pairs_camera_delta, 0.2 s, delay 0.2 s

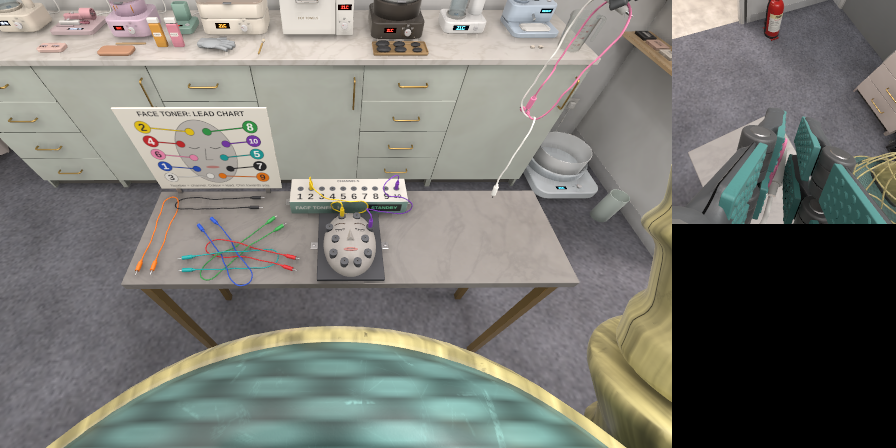R 472 -375 507, 46 81 36, -68 58 -44, 11. Base. Camera 807, 0 -60 -80

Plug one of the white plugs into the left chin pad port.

position x=+2 y=+72 z=+65 rotation rx=+5.3 ry=-2.3 rz=+6.0 grip=-5 | base forward=+0 left=+0 turn_left=+0.0
